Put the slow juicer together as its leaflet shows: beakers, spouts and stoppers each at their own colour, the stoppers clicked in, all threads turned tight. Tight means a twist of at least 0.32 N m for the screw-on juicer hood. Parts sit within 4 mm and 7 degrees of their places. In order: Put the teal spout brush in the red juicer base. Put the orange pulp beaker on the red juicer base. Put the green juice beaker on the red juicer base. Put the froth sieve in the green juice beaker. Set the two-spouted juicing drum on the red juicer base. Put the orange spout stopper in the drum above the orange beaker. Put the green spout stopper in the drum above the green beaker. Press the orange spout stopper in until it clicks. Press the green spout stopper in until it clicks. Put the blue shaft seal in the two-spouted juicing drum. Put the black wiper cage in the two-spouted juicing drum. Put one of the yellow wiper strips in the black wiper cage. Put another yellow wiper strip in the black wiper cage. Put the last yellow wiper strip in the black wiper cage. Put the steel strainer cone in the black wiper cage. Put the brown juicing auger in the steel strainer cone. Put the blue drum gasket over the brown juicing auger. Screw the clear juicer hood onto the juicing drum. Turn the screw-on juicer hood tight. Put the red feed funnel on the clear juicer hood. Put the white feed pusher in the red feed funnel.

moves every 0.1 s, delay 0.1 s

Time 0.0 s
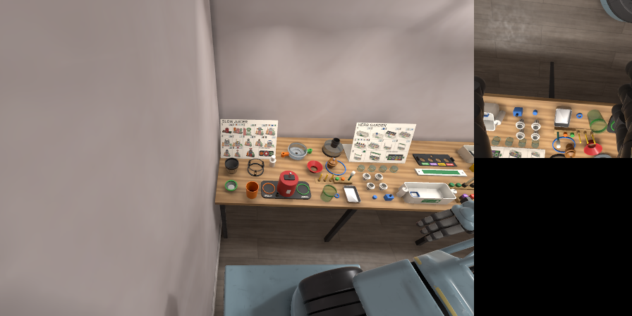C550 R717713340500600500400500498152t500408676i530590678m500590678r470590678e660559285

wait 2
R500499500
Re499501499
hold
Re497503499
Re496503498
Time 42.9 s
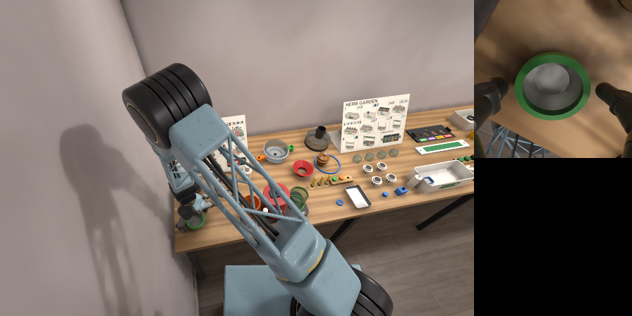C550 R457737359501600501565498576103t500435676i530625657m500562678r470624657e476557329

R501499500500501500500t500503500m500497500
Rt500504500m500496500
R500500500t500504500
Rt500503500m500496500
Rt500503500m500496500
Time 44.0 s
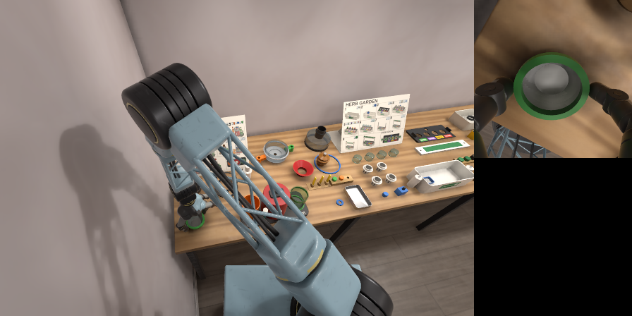C550 R457737359501600501565498576084t500443676i530625657m500551678r470624657e476557329

Rt500499500m500500499
Rt500504500i500498502m500494499r500499502
Rt500509500i500494505m500487499r500496504
Rt500513499i500493506m500481498r500493506
R500498500i500493506r500493506
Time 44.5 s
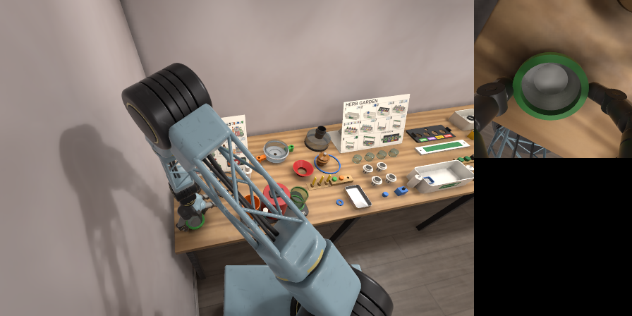C550 R457737359501600501565498576081t500444676i530620661m500548678r470621660e476557329

R501489500t500514499i500492506m500481497r500492506
R502478500i500492506r500492506
R506465500500499500500i500492506r500492506
R511455502i500492505r500492505
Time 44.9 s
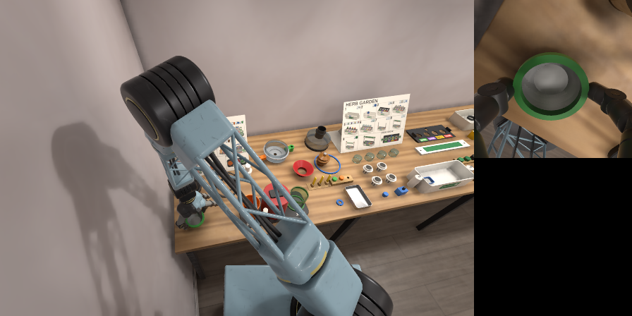C550 R458728359501600502565498576081t500445676i530612668m500549678r470612667e480550325

R521450504500498500500r500492505
R533450506500497500500i500497502r500492505
R542455509500496500500i500495502r500492504
R548461510499495499500
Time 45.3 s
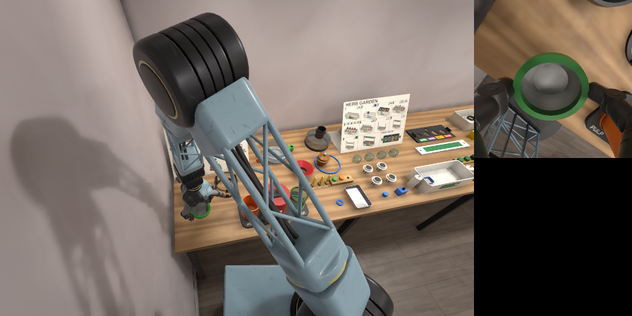C550 R471707362500600502562498579080t500445676i530605672m500549678r470602673e496532319

R552468510499495499500
R554472510499495499500i500495503r500495502
R556475511500494499500i500494503
R557477511500494500500
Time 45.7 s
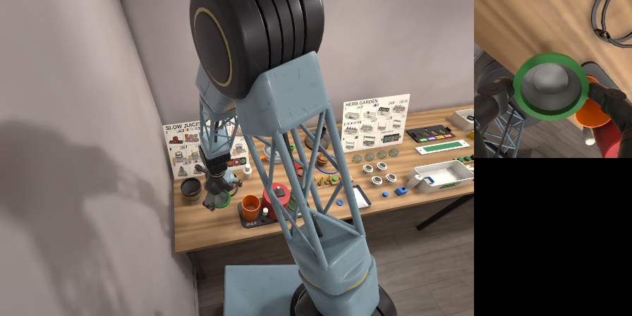C550 R494694367501600502555498584080t500445676i530598675m500549678r470596676e515522317

R558479511499494500500
R559481512499494499500
R559484511500494499500
R559486511500494499500
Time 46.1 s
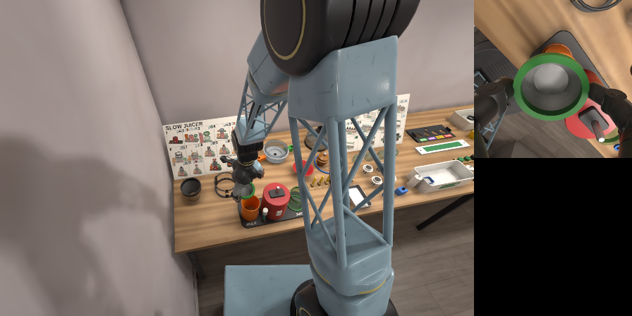C550 R519686372500600502547498588080t500445676i530595676m500549678r470595676e533515316

R560488511500494499500
R561491512500494499500
R561493512500494499500
R561497512500495499500
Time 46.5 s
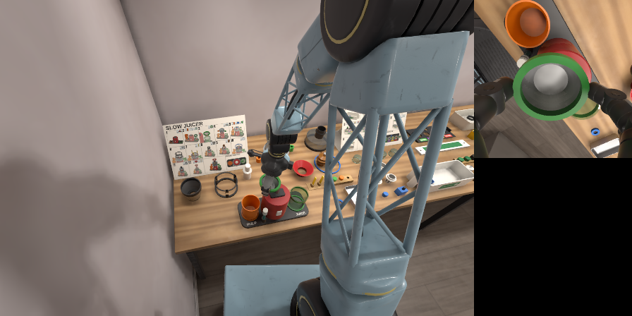C550 R545681377500600502538498593080t500445676i530595676m500549678r470595676e548513316

R560504511500495500500
R558512511500495500500
R551526510500496499500
R542538508500498499500
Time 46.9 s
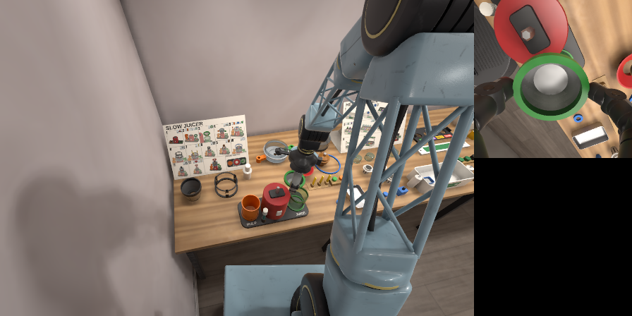C550 R570687382500600502531498595080t500445676i530595676m500549678r470595676e561517325

R525544505500499499500
R511542502
R502532500
R500519500
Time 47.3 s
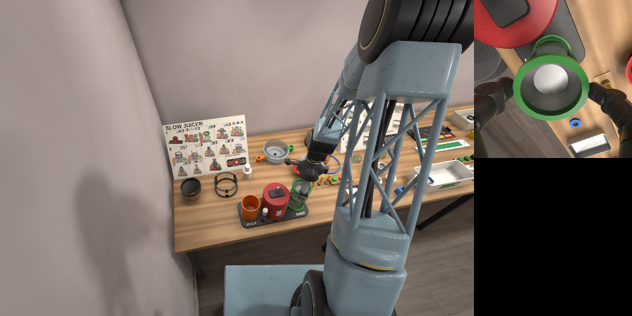C550 R577704384500600501530499595080t500445676i530595676m500549678r470595676e568528339

R500508500
hold
hold
R500500500
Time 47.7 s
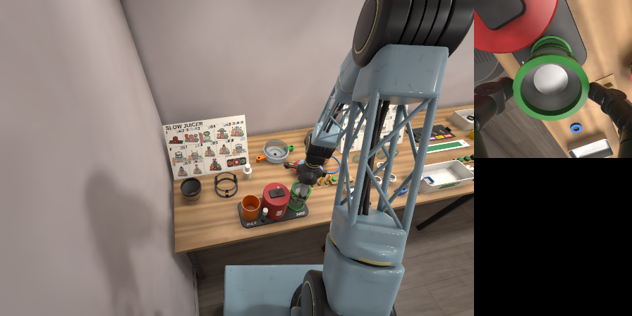C550 R577706384501600502530498595080t500445676i530595676m500549678r470595676e568529341

hold
R500502500
R500505500501500500500
R500506501
R500507500
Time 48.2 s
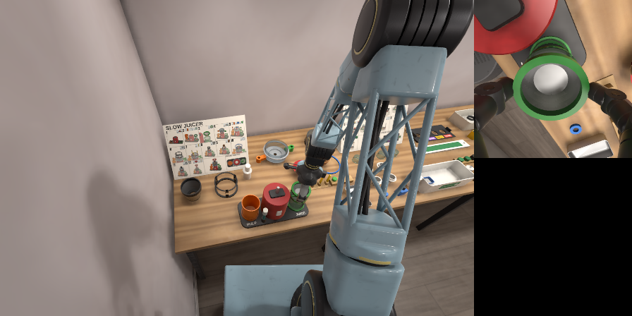C550 R577708384501600503530497595080t500445676i530595676m500549678r470595676e568530342

R500510500501500499500
R500514500
R500513500
R500509500
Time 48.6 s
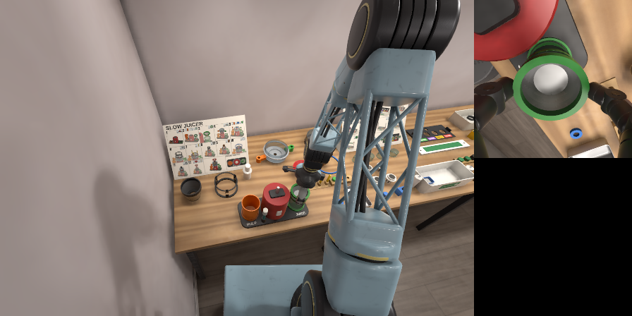C550 R577713384501600503530496595080t500445676i530595676m500549678r470595676e568534347

R500504499
hold
hold
hold
R500500500t500507500m500490499
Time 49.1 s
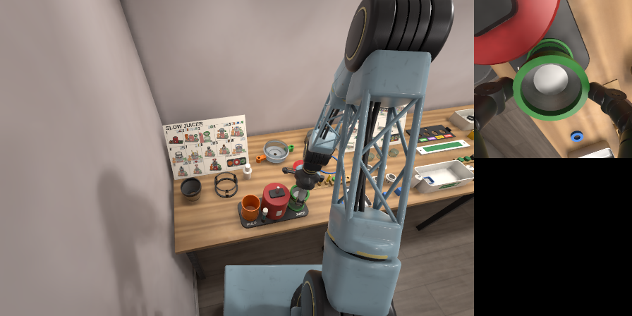C550 R577714384501600504530496595080t500445676i530595676m500549678r470595676e568535347

R500500500500501500500t500499500m500499500
Rm500501500
hold
Rt500499500m500501500
hold
Rt500494501i500502499m500505500r500502499
R500498500t500483501i500515492m500513500r500515492
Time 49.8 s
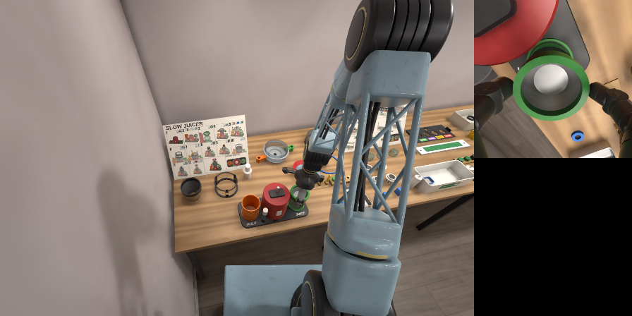C550 R577714384501600503531496595087t500442676i530595676m500552678r470595676e568535347

R500489500t500480501i500519489m500518500r500517491
R500479502500499500500t500482500i500522486m500519500r500516490
R498475512500496500500t500483500i500515489m500516500r500515489
R495478523500494500500t500487501i500510492m500513500r500513490
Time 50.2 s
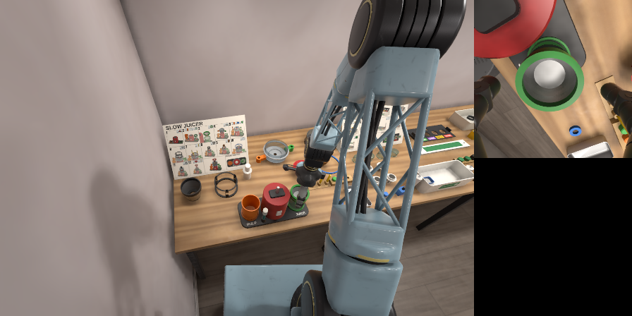C550 R577707386501600504528496596130t500420677i530618662m500574678r470614665e567530343

R494484532499493500500t500488499i500506495m500511500r500509493
R493488536499492500500t500493499r500505496e500503504
R493490537499491500500r500503498
R494490537500490500500
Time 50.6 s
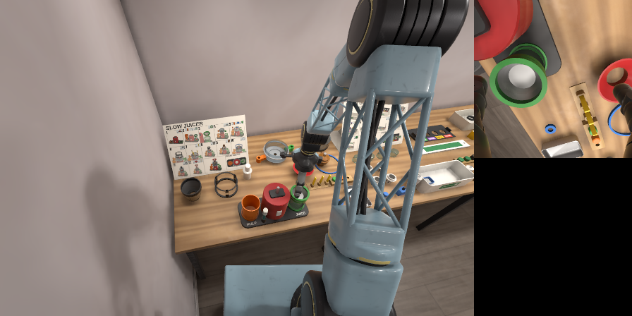C550 R574701401501600503517497599152t500408676i530625657m500585678r470624657e566531343

R492491538500489500500
R493492538500489500500t500501500
R493494538500489500500t500502500
R493496538500489500500t500502500
